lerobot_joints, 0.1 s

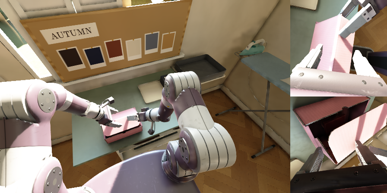R joints 12 -6 76 102 117 46 -127, 392 -114 963, 54 54 -65, -19 83 53, 84. L joints -14 19 25 111 68 34 42, 391 -11 1015, 4 -54 -84, -100 0 -4, 80. Torso joints 771. Base. Head -22 51. Camera 12 -29 1641, 58 -23 -78, -37 -93 0
{"right_j1.pos": 12.2, "right_j2.pos": -5.7, "right_j3.pos": 76.3, "right_j4.pos": 101.8, "right_j5.pos": 116.7, "right_j6.pos": 46.0, "right_j7.pos": -127.1, "right_grip.pos": 90, "left_j1.pos": -13.8, "left_j2.pos": 19.1, "left_j3.pos": 24.8, "left_j4.pos": 111.4, "left_j5.pos": 68.3, "left_j6.pos": 33.6, "left_j7.pos": 41.5, "left_grip.pos": 85, "t1.pos": 770.9, "forward.pos": 0.0, "left.pos": 0.0, "turn_left.pos": 0.0, "pan.pos": -21.9, "tilt.pos": 51.1}

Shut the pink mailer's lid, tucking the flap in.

{"right_j1.pos": 12.1, "right_j2.pos": -5.7, "right_j3.pos": 76.4, "right_j4.pos": 101.7, "right_j5.pos": 117.0, "right_j6.pos": 45.7, "right_j7.pos": -127.2, "right_grip.pos": 89, "left_j1.pos": -15.0, "left_j2.pos": 20.1, "left_j3.pos": 24.2, "left_j4.pos": 110.4, "left_j5.pos": 67.9, "left_j6.pos": 33.9, "left_j7.pos": 43.0, "left_grip.pos": 85, "t1.pos": 770.8, "forward.pos": 0.0, "left.pos": -0.1, "turn_left.pos": 0.0, "pan.pos": -21.8, "tilt.pos": 51.1}
